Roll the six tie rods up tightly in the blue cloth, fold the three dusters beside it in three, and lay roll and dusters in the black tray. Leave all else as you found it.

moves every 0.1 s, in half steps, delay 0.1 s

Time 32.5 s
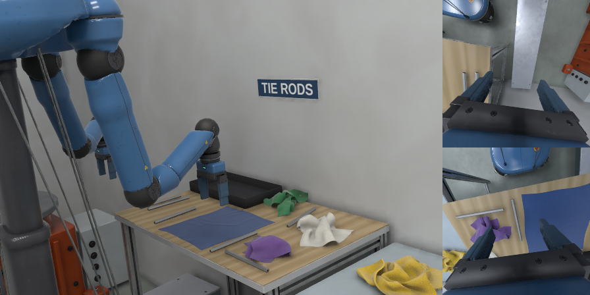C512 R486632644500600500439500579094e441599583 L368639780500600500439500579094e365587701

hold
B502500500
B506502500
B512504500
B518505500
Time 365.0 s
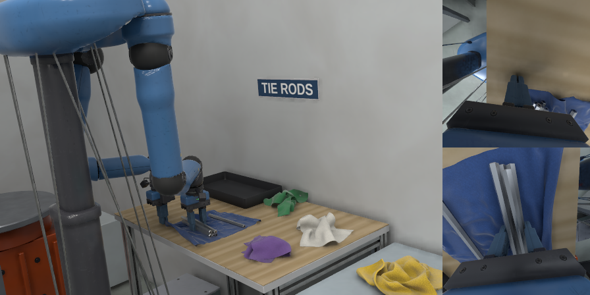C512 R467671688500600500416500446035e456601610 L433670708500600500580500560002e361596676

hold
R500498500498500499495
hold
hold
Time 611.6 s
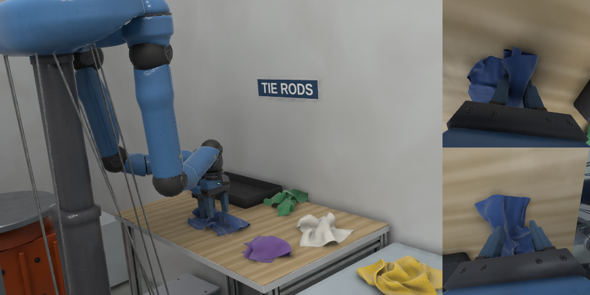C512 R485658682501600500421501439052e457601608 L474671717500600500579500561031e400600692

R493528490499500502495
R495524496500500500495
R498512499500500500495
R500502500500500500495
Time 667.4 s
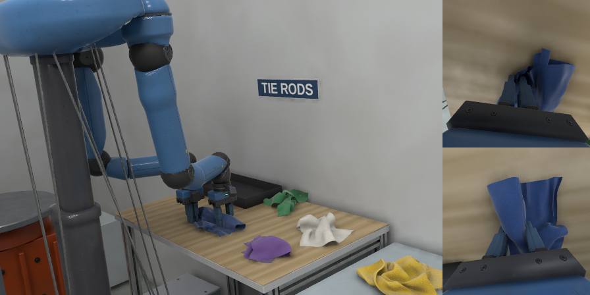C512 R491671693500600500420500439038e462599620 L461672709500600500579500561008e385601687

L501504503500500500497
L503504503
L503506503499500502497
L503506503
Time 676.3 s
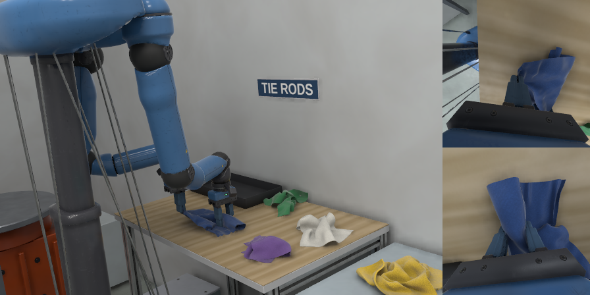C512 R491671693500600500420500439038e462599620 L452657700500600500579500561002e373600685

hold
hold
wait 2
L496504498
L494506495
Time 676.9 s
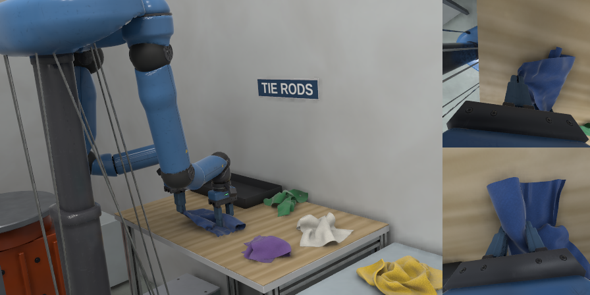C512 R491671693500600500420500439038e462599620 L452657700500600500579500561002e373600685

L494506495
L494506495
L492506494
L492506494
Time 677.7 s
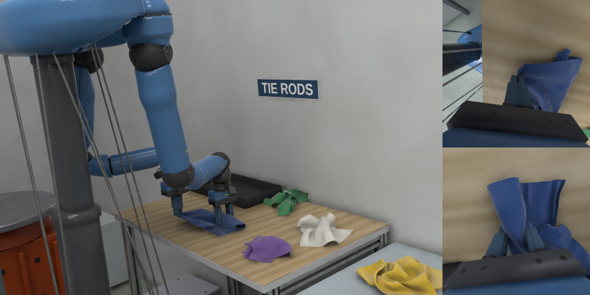C512 R491671693500600500420500439038e462599620 L449660698500600500579500561002e370599685

hold
hold
hold
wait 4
L499506497
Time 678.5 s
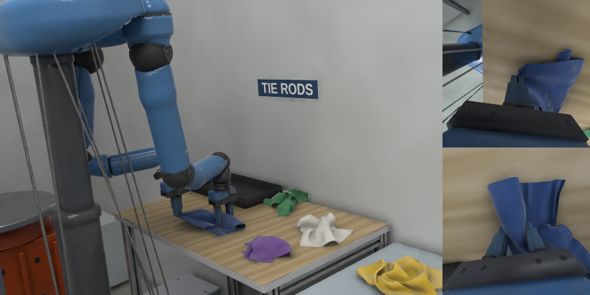C512 R491671693500600500420500439038e462599620 L448660697500600500579500561002e370599685

L497512497
L496514498
L496514498
L496516498
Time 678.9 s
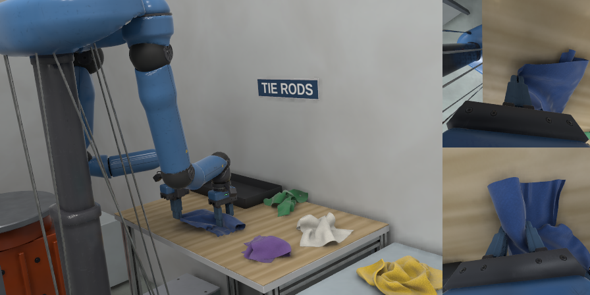C512 R491671693500600500420500439038e462599620 L448663697500600500579500561002e369599685

L499516497
L501514498
L500514500
L500516500
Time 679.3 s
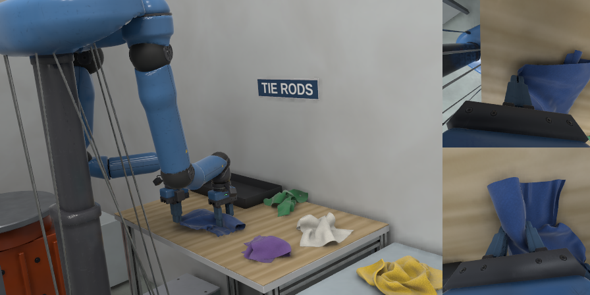C512 R491671693500600500420500439038e462599620 L448666697500600500579500561002e369599685

L502516501
L500514500
L500514500500500500522
hold
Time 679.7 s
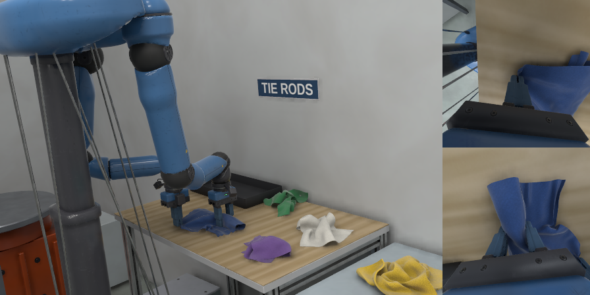C512 R491671693500600500420500439038e462599620 L448669697500600500579500561002e370599685

hold
L500500500
hold
hold
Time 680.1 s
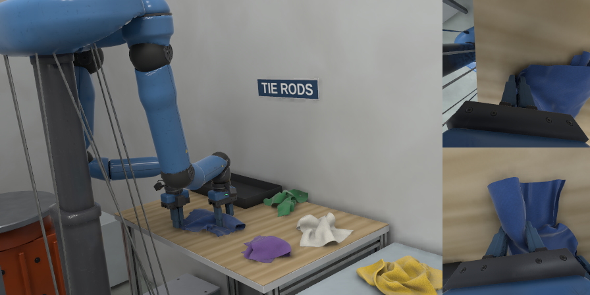C512 R491671693500600500420500439038e462599620 L448671697500600500579500561016e370599685

L499498502500500500503
L499484502
L499472502500500500504
L503466503
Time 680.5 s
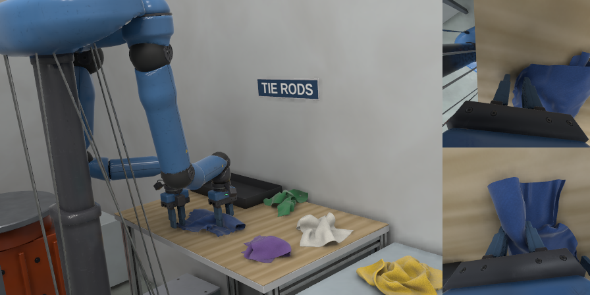C512 R491671693500600500420500439038e462599620 L448669697500600500579500561027e370599685

L507466510500500500510
L518466519
L531468529500500500510
L539472535
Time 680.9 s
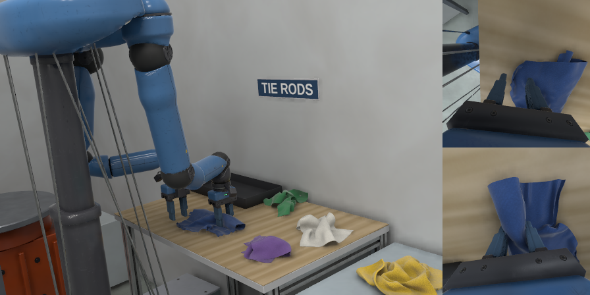C512 R491671693500600500420500439038e462599620 L449662699500600500579500561041e371599685

L542478538500500500505
L546488540
L548498539500500500504
L549502537
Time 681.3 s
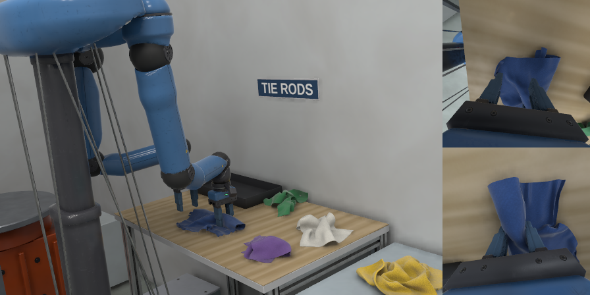C512 R491671693500600500420500439038e462599620 L459657708500600500579500561056e382601686

L549502537500500500504
L543506532
L534512526
L519518515
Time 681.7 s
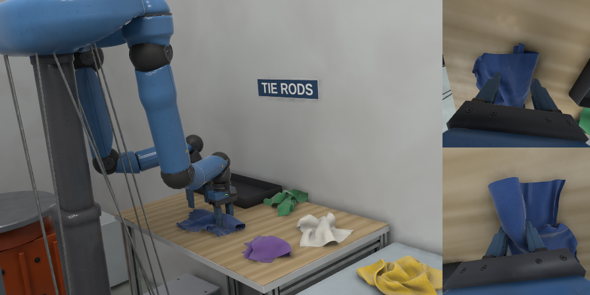C512 R491671693500600500420500439038e462599620 L469658716500600499579501561064e394601690

L506520505
L502512501
hold
hold
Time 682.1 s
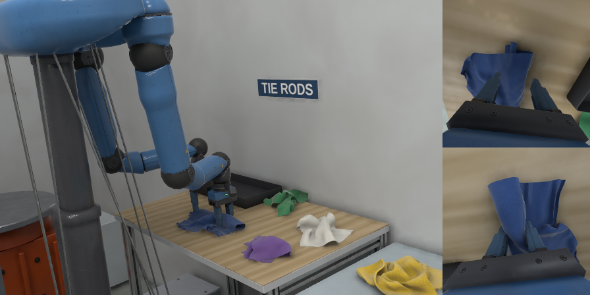C512 R491671693500600500420500439038e462599620 L472662718500600499579501561064e397601691

hold
hold
hold
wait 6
L500508500
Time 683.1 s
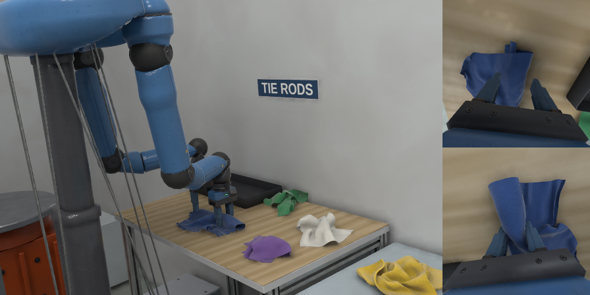C512 R491671693500600500420500439038e462599620 L472662718500600500579500561064e397601691

L500516500
L500516500
L501516498
L501516498
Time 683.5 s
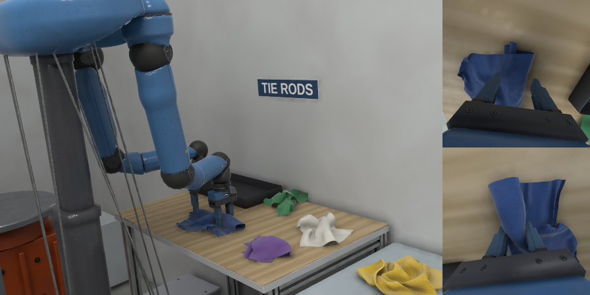C512 R491671693500600500420500439038e462599620 L472664718500600500579500561064e397601691

L499518497
L500516500
L500516500
L500516500
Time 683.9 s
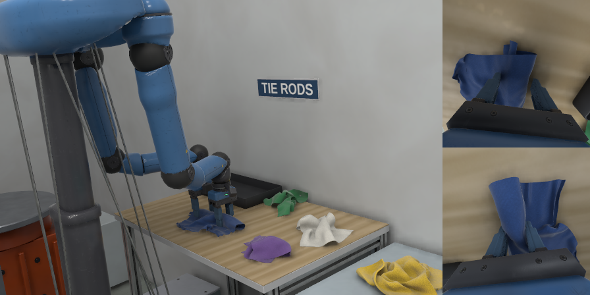C512 R491671693500600500420500439038e462599620 L472668717500600500579500561064e397601691

L501516498
L501510498
L500502500
hold
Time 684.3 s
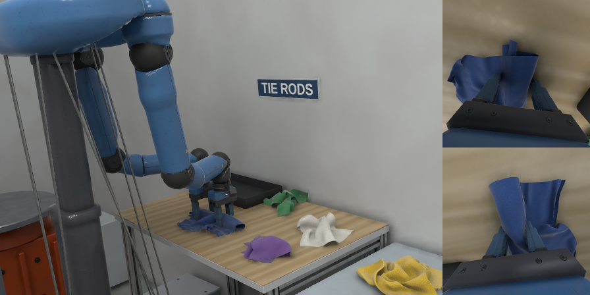C512 R491671693500600500420500439038e462599620 L472671717500600500579500561064e397601691

hold
hold
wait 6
L500500500500500500495
R500502500500500500505
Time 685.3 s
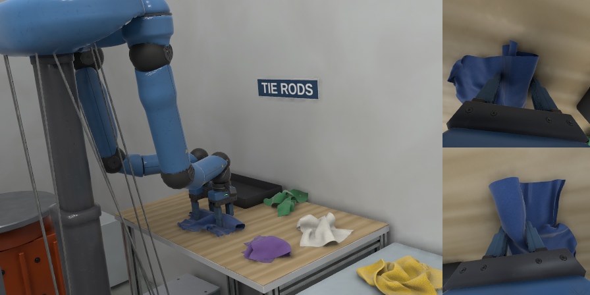C512 R491671693500600500420500439038e462599620 L472671717500600500579500561064e397601691

hold
L500500500500500500496
L502500501500500500495
L502500501500500500495
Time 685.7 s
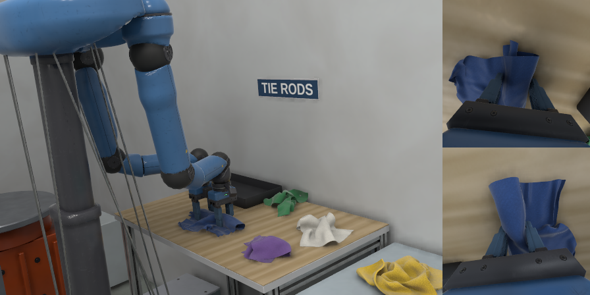C512 R491671693500600500420500439038e462599620 L472671717500600500579500561054e397601691

L500500500500500500495
L500500500500500500497
hold
L500500500500500500497
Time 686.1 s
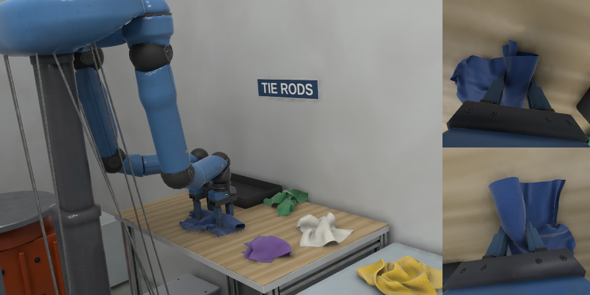C512 R491671693500600500420500439038e462599620 L472671717500600500579500561048e397601691

hold
hold
L500500500500500500495
hold
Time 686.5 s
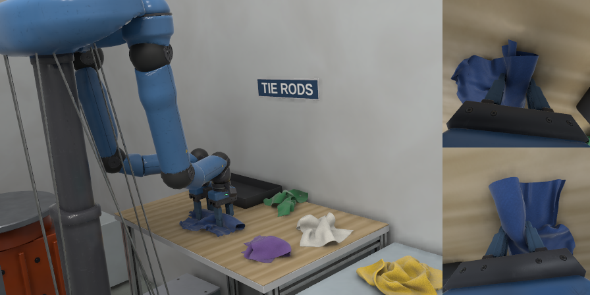C512 R491671693500600500421500439038e462599620 L472672717500600500579500561041e397601691

R500502500500500500500 L500500500500500500497
hold
L500500500500500500495
hold
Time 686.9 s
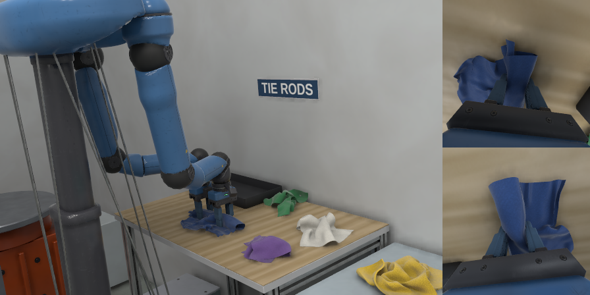C512 R491671693500600500421500439038e462599620 L472671717500600500579500561039e398601691

R500502500500500500505 L500500500500500500495
hold
hold
hold
hold
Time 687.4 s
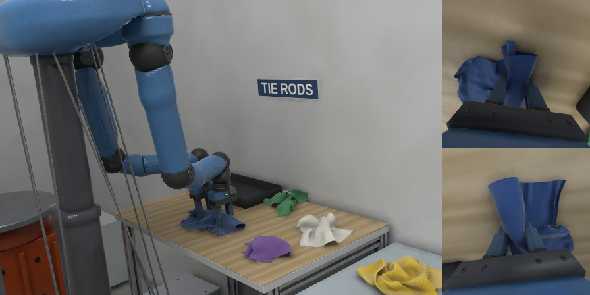C512 R491671693500600500421500439038e462599620 L472671717500600500579500561038e398601691

hold
hold
hold
hold
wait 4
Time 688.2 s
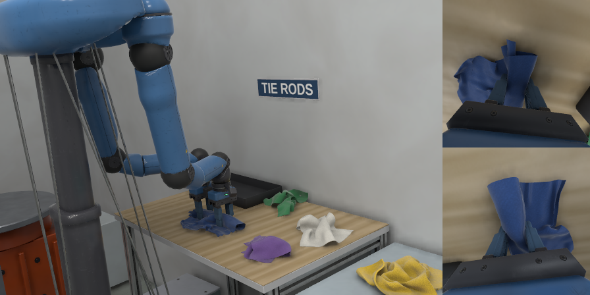C512 R491671693500600500421500439038e462599620 L472671717500600500579500561038e398601691

hold
R500502500500502500505 L500502500500500500505
hold
R500500500
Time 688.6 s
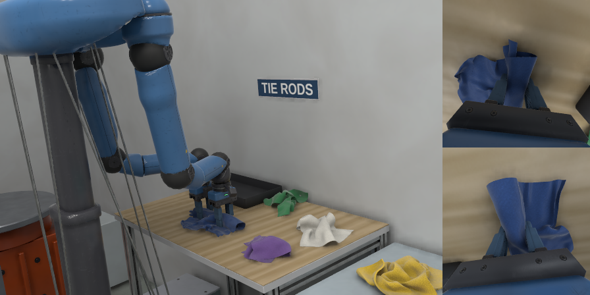C512 R491671693500600500421500439037e462599620 L472671717500600500579500561038e398601691

R500500500500500500510 L500500500
R500498500500500500503
R500498500500500500512
R500498500
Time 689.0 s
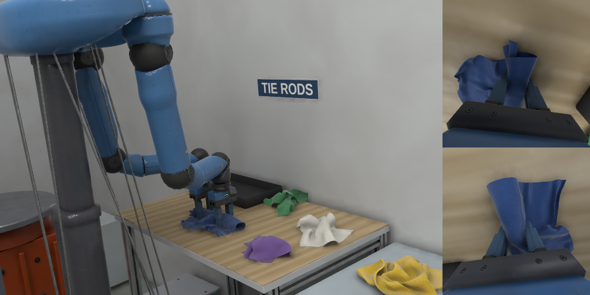C512 R491671693500600500421500439037e462599620 L472671717500600500579500561038e398601691

hold
R500498500
hold
hold
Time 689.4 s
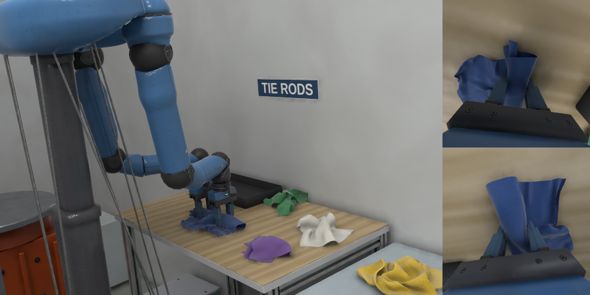C512 R491671693500600500421500439049e462599620 L472671717500600500579500561038e398601691

hold
hold
hold
hold
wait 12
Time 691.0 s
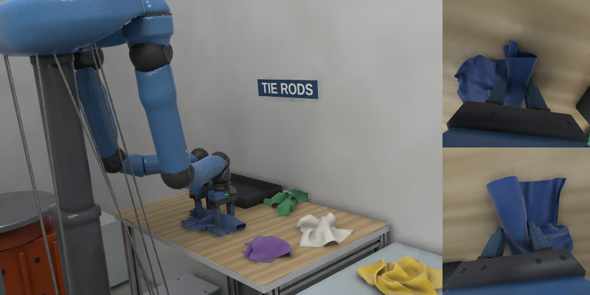C512 R491671693500600500421500439049e462599620 L472671717500600500579500561038e398601691

hold
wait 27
R500500500500500500508
R500498500
hold
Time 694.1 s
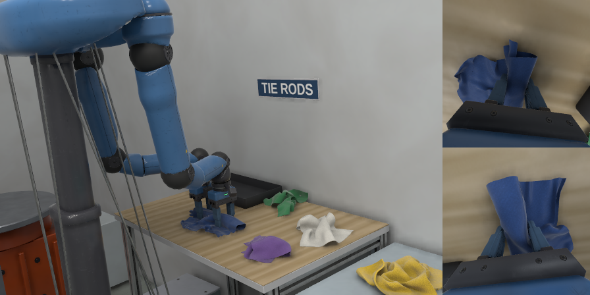C512 R491671693500600500421500439049e462599620 L472671717500600500579500561038e398601691

hold
hold
hold
R500500500500500500509
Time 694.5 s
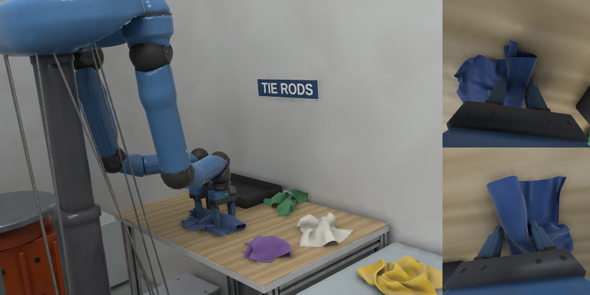C512 R491671693500600500421500439057e462599620 L472671717500600500579500561038e398601691

R500498500
R500494500
R501482498
R502468496
